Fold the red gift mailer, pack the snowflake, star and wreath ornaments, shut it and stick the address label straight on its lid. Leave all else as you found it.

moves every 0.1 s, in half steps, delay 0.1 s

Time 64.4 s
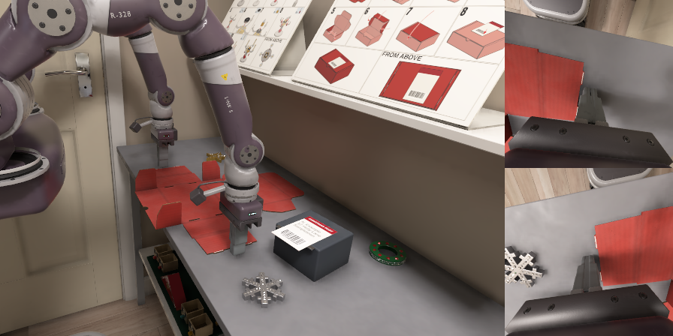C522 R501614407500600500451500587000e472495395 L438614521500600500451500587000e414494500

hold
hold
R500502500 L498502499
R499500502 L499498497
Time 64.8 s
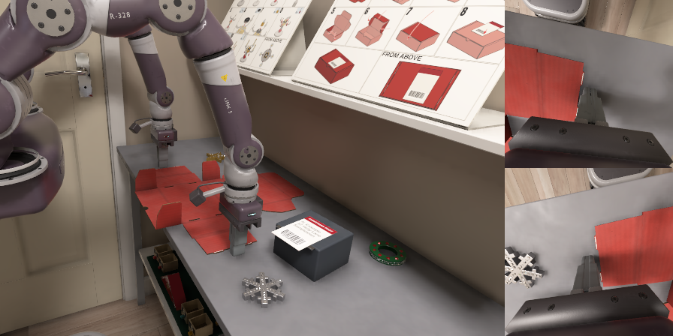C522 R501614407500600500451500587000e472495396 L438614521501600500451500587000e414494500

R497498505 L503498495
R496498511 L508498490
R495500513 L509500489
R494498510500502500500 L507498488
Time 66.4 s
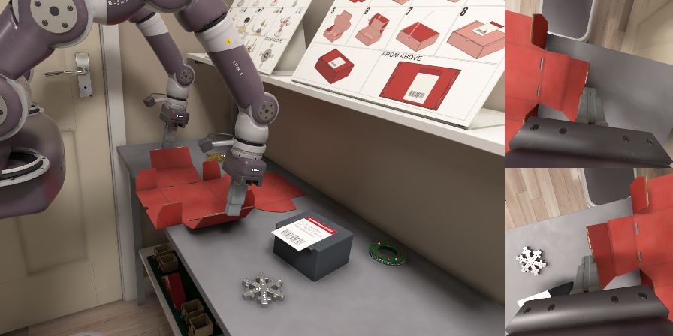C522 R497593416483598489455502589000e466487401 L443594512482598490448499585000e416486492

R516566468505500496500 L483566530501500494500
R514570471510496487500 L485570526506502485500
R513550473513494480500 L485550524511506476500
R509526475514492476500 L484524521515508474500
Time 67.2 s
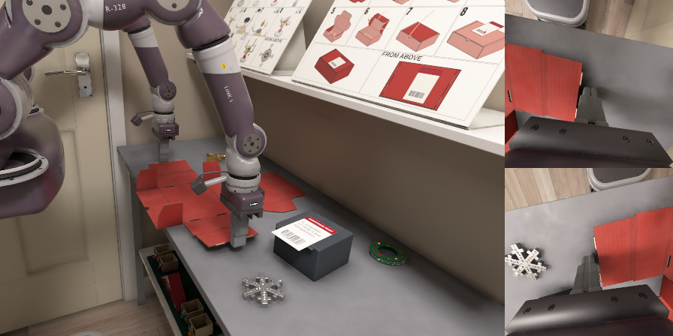C522 R501608407499600499451500587000e470491395 L438609521498600499452500588000e413491499

R500514504501500498500 L504510493501500498500
R498524508502500497500 L507520488502500497500
R496516511 L509514484
R493494512 L508494486
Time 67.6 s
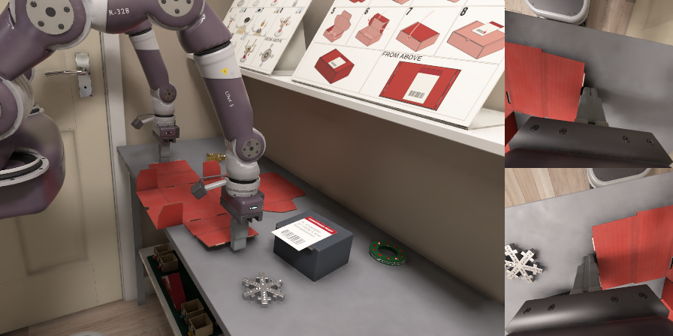C522 R502612409500600500451500587000e471494397 L440612519500600500452500588000e415493498

R490464513 L506468485
R488440518 L508448482501500498500
R485434524 L511440476
R482440529 L514442471
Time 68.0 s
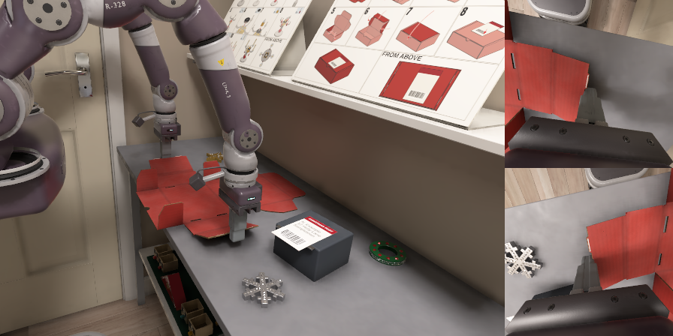C522 R500604412500600500451501587000e466486397 L442604516500600501451500587000e413486493

R479448534 L518448464497500501500
R479452538503500502500 L520452461496500500500
R474456543509500505500 L522456457491500495500
R473460544514500508500 L524460454486500492500
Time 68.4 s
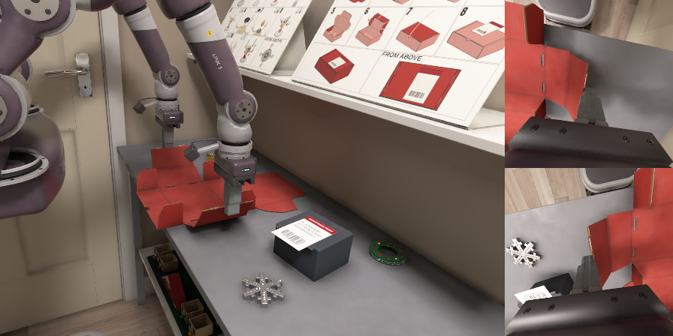C522 R496593419500600501452499588000e459479399 L445593509501600499451501587000e411479486

R472468546516498509500 L524466452484500491500
R473474544516500509500 L524474454486500492500
R485486524510500506500 L512488475490500494500
R500500496 L496500503
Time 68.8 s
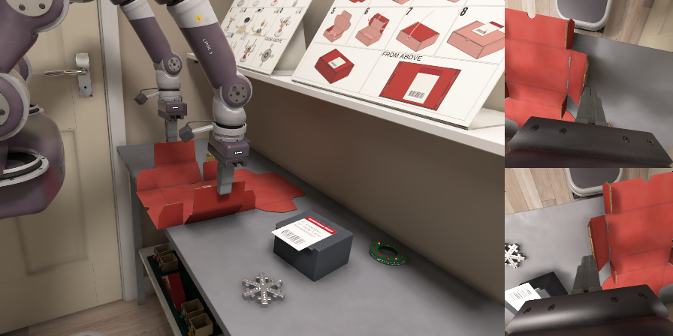C522 R491587428494599511452488587000e456476400 L451587499506599490452512587000e410476483

R518514464498500499500 L479514534502500501500
R533520441497500498500 L468520558
R535512433502500501500 L464514565498500499500
R530502439509500505500 L465502558491500495500
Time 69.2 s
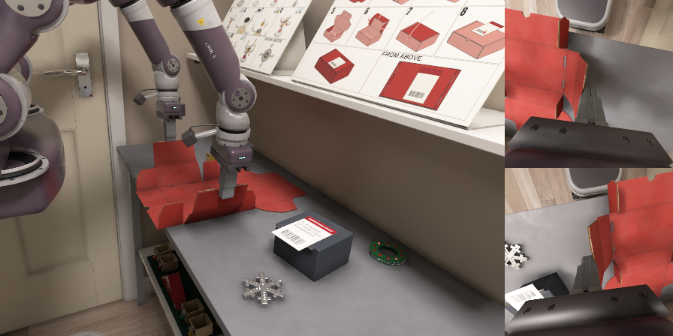C522 R496590420494599511452488587000e461479394 L446590508506599489451513586000e408478490

R518496460509500505500 L475496537491500495500
hold
hold
R500500500
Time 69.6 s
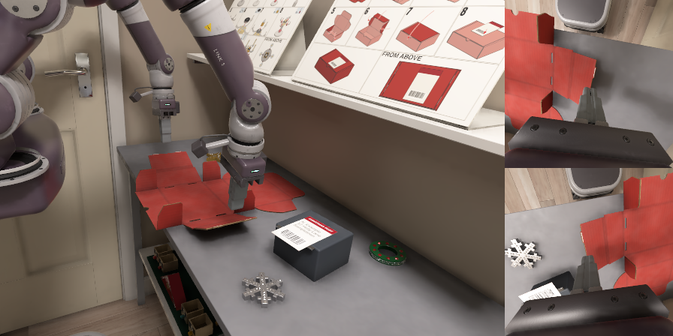C522 R499589413491598516452482586000e463479390 L442590514509598484452518586000e405479494

hold
hold
R498496499
R497496498 L497498498
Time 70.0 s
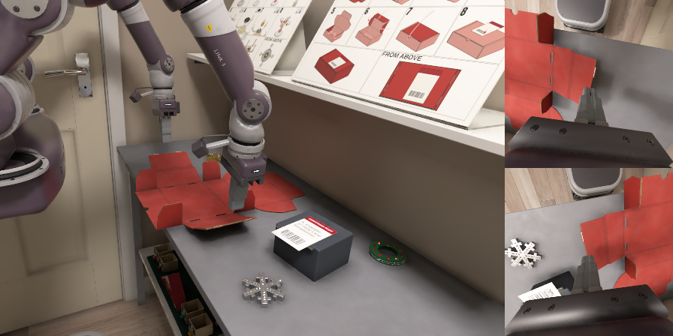C522 R499589413491598515452482586000e463479390 L442590514509598485452518586000e405479494

hold
hold
hold
R469482490514500508500 L510472485483518486500
R441468483526500515500 L523446467468536471540
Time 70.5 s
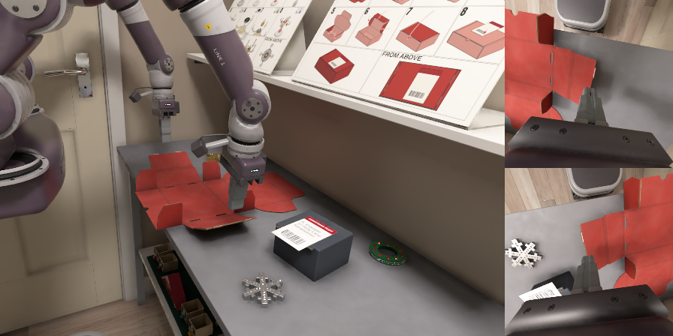C522 R498589413491598516452481586000e462478389 L442590514509598483453519586000e404478495

R423468487523500513500 L532446447475550463540
R420480496514500508500 L541464431488558464540
R419494505504500505500 L547482419498562467533
R421502511497500501500 L550492414504564468500
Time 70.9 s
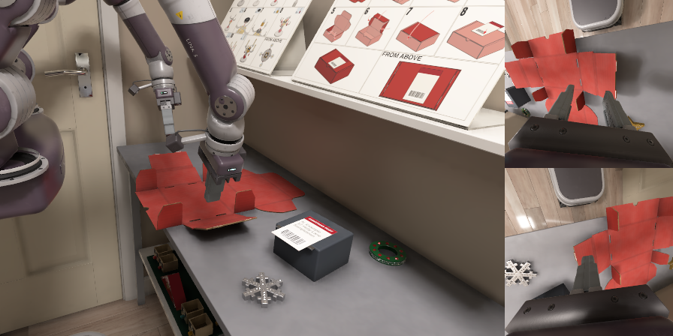C522 R482584411484594530454466582000e454472385 L450580502521590463496539592071e404477491

R421508515492500498500 L550506406508562470500
R420514520491498500500 L551516400510560469500
R426520525490498501500 L550528397509554471500e543518460
R431526530488500500500 L549538399508550470500e547526460
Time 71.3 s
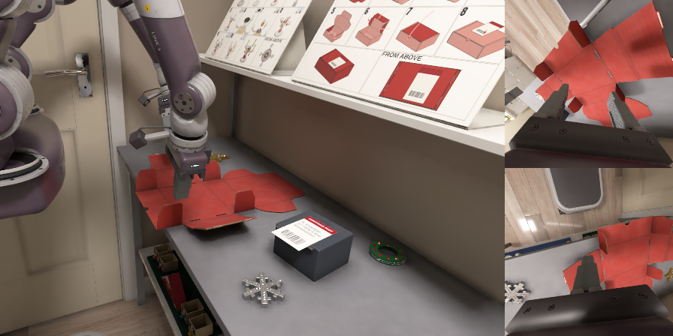C522 R466587415485596524453471584000e447470390 L461583482523588459544528585073e412479482

R437536531488500500500 L549544399507548472500e547534460
R445542529490500501500 L547544403508548473500
R459546521492500502500 L546546404508546473500
R474548513 L543552410507544474500
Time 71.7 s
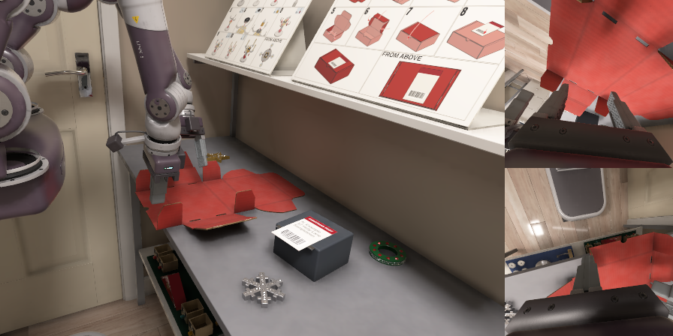C522 R454595421485598516453479586000e445474400 L472593461524586456575512565073e422487473

R489542508 L530564434506532481500
R498534503500500500500 L516572463502516488500
R499526502 L506562485501506494500
R499520502 L500546496
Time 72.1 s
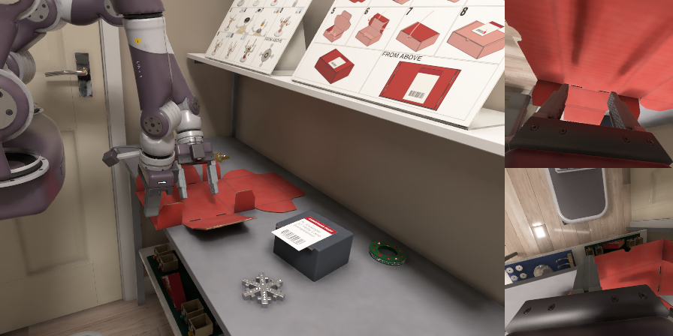C522 R452604423484598514454480586000e448481403 L478607449525585454587501549073e428500469

R499514502 L498532499
R500508500 L498522499
R510500506 L497518498
R524492514
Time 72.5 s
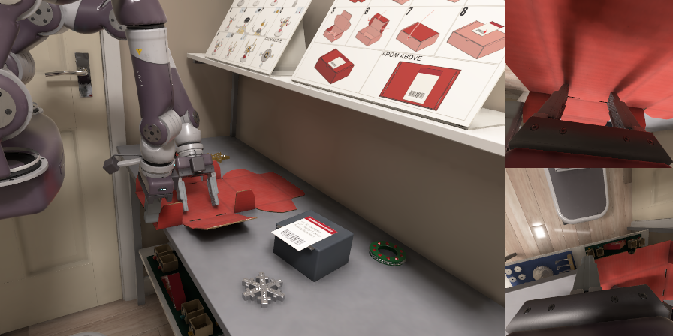C522 R452606423484598514454480586000e448483404 L478611449526585454587499548073e429502469

R530478517
R534470521
R536466522
R542466523
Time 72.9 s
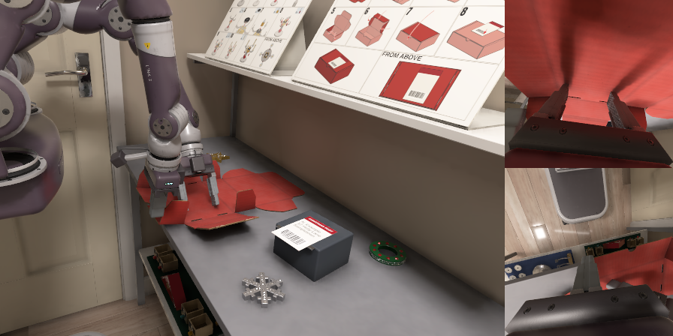C522 R455603425483598514454480586000e450481405 L479611449527585454587499549072e429503469

R551472528
R552482529e517494507 Le502512497
R551492531
R550500530
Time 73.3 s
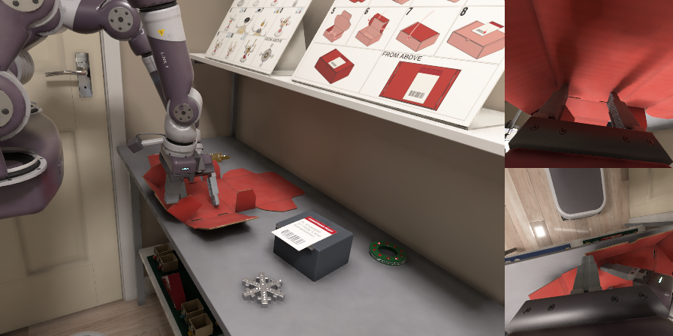C522 R464596430483598514454480586000e453477406 L479611449527585454587499549072e429503469

R547510526
R544508524502500497500
R541474521507500488500
R543442522513500477500
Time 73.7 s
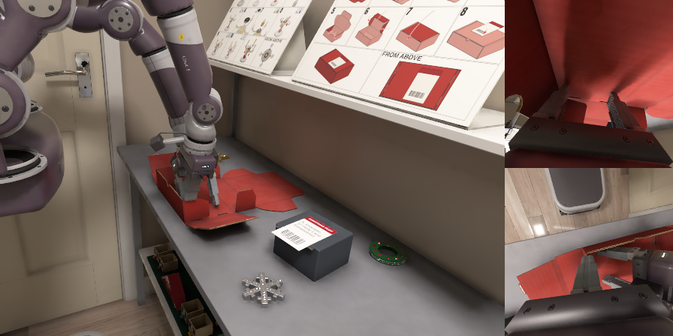C522 R474597435485598515453480586000e455479406 L479611449527585454587499549072e429502469

R566454534515500474500
R594484550514500476500
R611502559513500477500
R614506563513500477500
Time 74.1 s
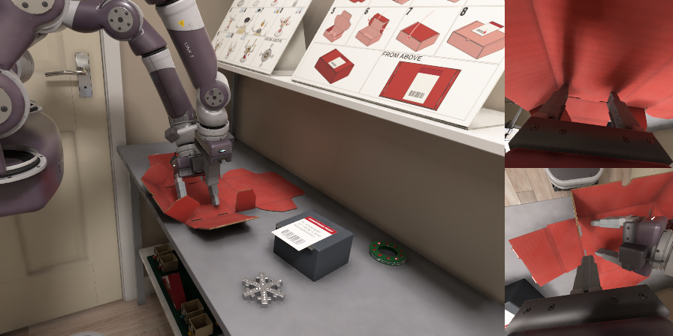C522 R490589444502597525450480584000e457480406 L479611449527585454587499549072e429503469

R610506561513500477500
R605510558513500477500
R581530543510500483500
R551548528506500490500
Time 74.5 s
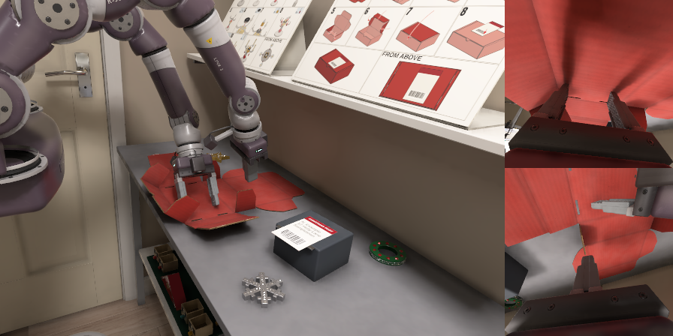C522 R510591456515594532447481582000e463488410 L479611449527585454587499549072e429502469

R524538514
hold
hold
hold
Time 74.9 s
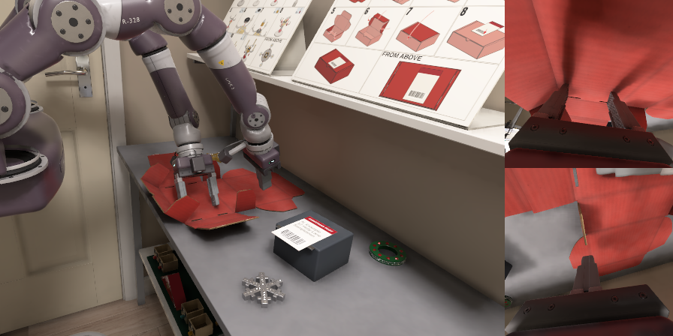C522 R517598459519592534446481582000e467496412 L479611449527585454587499549072e429502469

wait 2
R500500500
hold
R500500500
hold
R500500500
hold
R498516499
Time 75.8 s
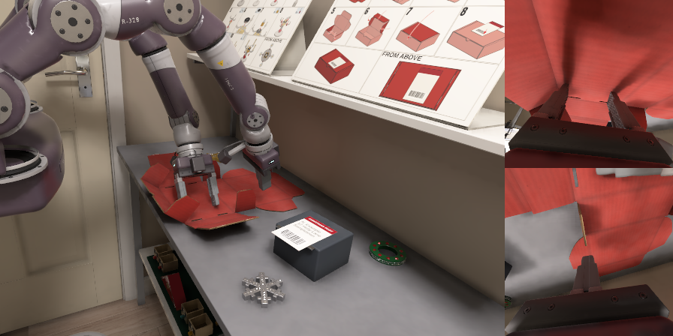C522 R517598459519592534446481582000e467496412 L479611449527585454587499549072e429502469

R495548497
R484552491
R472524484
R469490483
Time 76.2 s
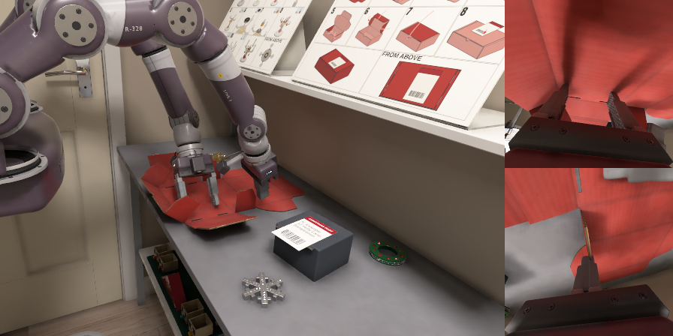C522 R515606458519592534446481582000e467500413 L479611449527585454587499549072e429502469

R469478483
R466476483
R462472481496500507500
R457474478495500509500
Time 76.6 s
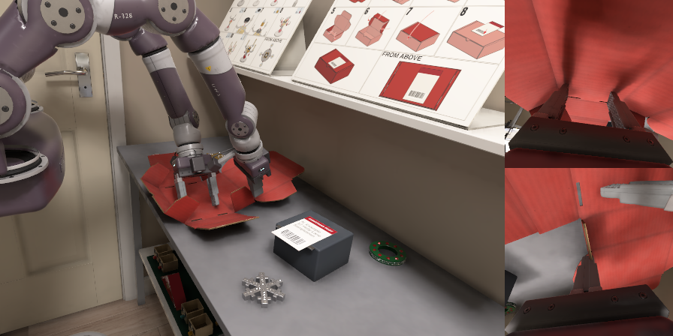C522 R511600456521591535446481582000e463493410 L479611449527585454587499549072e429502469

R452482476494500510500
R450492475493498512500
R453498474493498512500
R455504475493500512500
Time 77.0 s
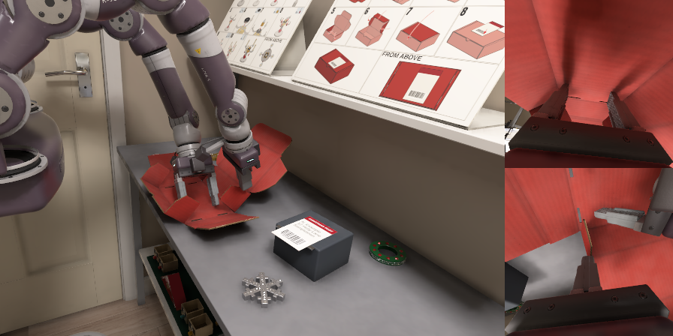C522 R503595452517593532447481583000e460487409 L479611449527585454587499549072e429503469

R455510475495500513500
R458514477494500510500
R463518480496500507500
R470520483497500505500
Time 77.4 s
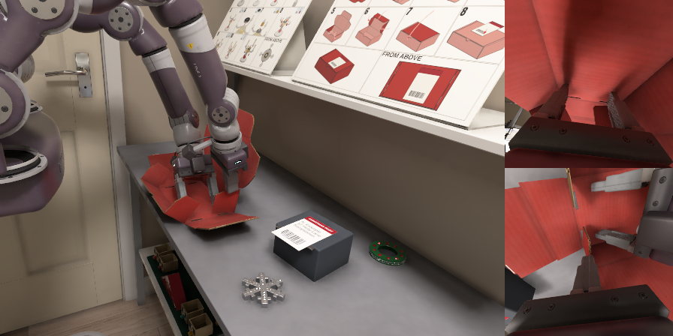C522 R494597447510595528448480583000e458485408 L479611449527585454587499549072e429503469

R481518489496500503500
R486518492495500502500 L484500507
L466466524504502505500
R490512497 L453432540509500505500
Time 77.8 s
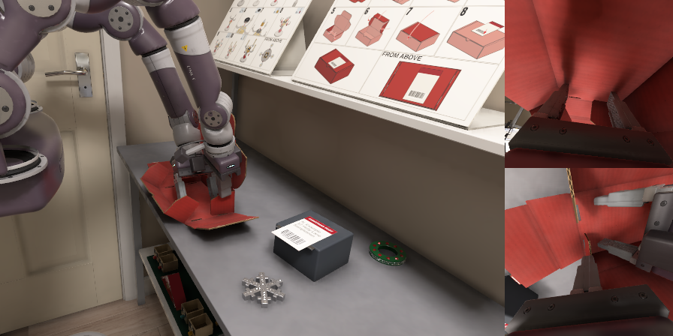C522 R491599445509596527449481584000e457485408 L478611450526585454587500549074e429502469

L447416546510500506500
L437428552517502511521
L428448563527502517500
L420464570536500522500
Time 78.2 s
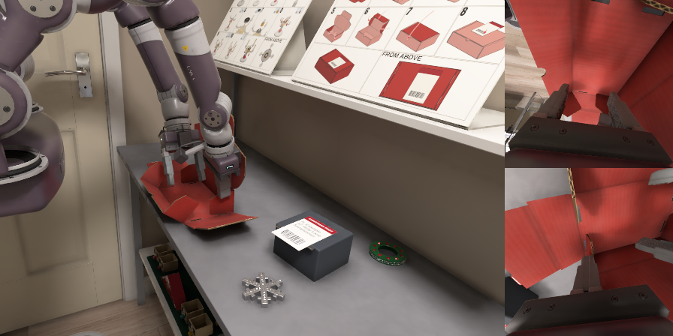C522 R491599445509596527449481584000e457485408 L465595461521591464587500549092e416482472

L415474571543500526500
L419478567544502524500
L430482560538502521500
L454488541526500515500
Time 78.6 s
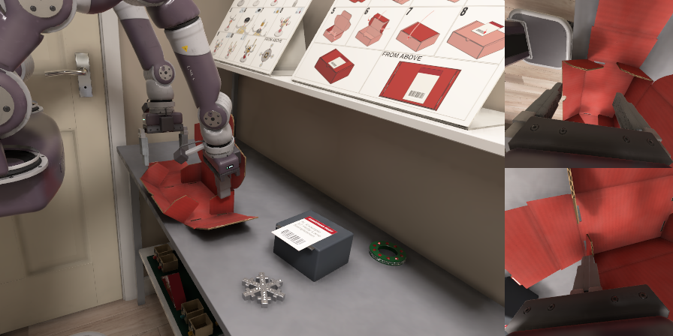C522 R491599445509596527449481584000e457485408 L448589476505599491587500549094e410472470

L478494520514500508500
hold
hold
hold
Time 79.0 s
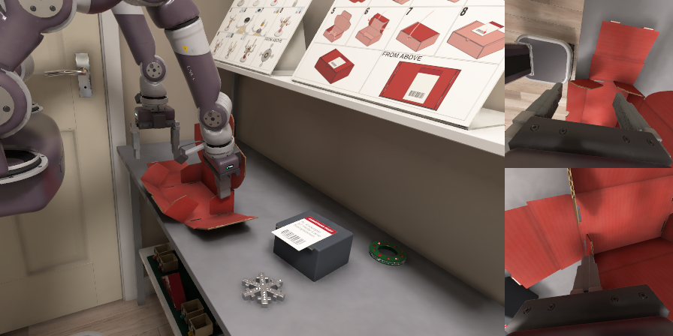C522 R491599445509596527449481584000e457485408 L443589480501600500587500549094e409471470

L503530502502498501500
L512558507500496500500
L527548513
L538522519
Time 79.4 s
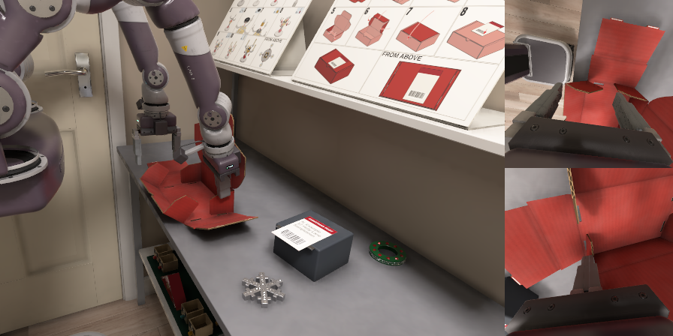C522 R491599445509596527449481584000e457485408 L445596481500600500587500550094e416478472

L536506518
L528500516
L527504513
L524508511502500497487
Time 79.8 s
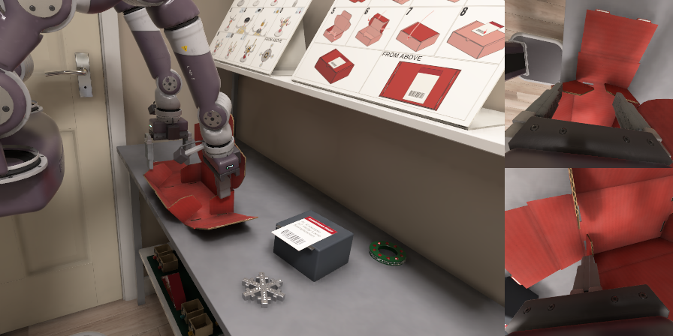C522 R491599445509596527449481584000e457485408 L451597484499600499587501550094e418480473

L520510509
L515514506502500497490
L511516504
L507516504501500498494
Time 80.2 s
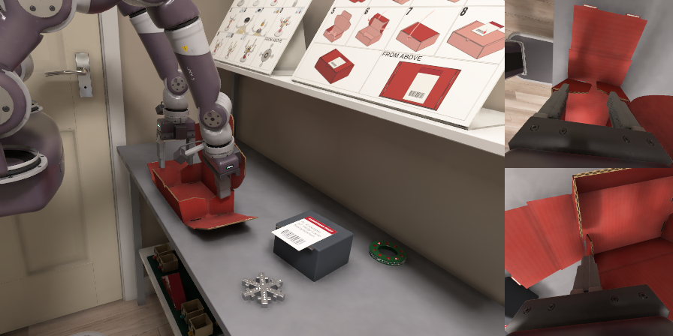C522 R491599445509596527449481584000e457485408 L456597486499600499587501550071e421482474

L503516502
R494504494 L502512501
R495468476499496511500 L501510498502498497500
R499432452501494519500 L502510497
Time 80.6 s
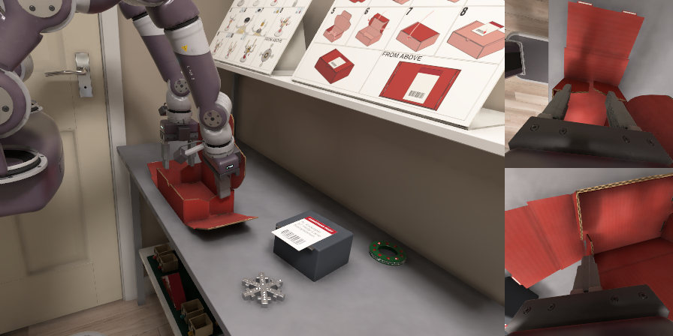C522 R491598444508596527449481584000e457483407 L457598486499600499587501550064e421483474

R518430423503496523500
R529454402503498523500
R539472393503498523500
R539486393504498521500 L497512496
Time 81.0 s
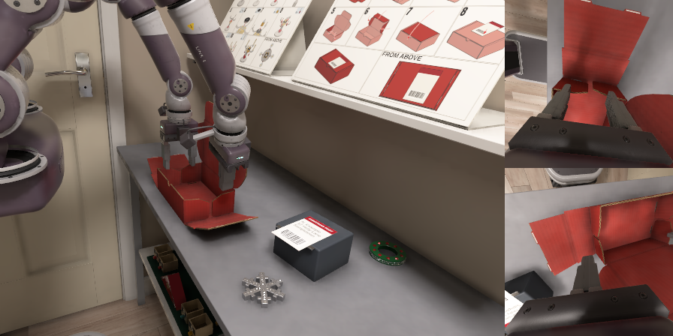C522 R493587430494595529450472582000e459478396 L458598486500600500587500550065e421483474

R535518408505500516500
R526554428502500513500
R517580452
R509584475
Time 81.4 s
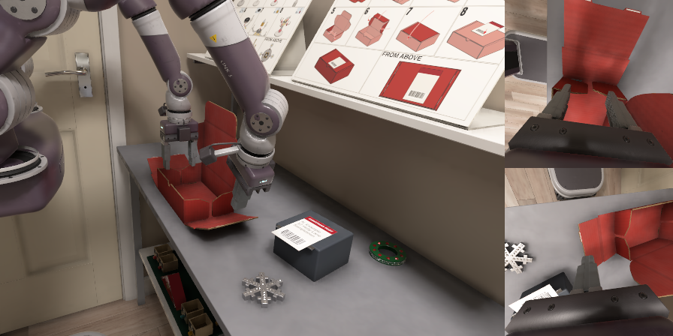C522 R501590412482593533453463580000e469484384 L458598486500600500587500550065e421483474

R503554490
hold
R500500500
hold
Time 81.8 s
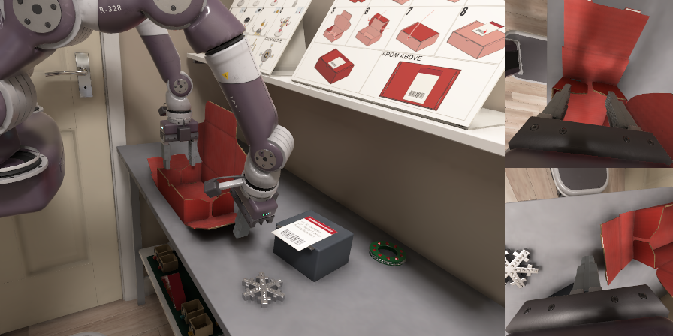C522 R502602408481593532453463580000e474492383 L458598486500600501586500550065e421483474

R500500500
hold
R499506502
R497518505
R490524517503500502510
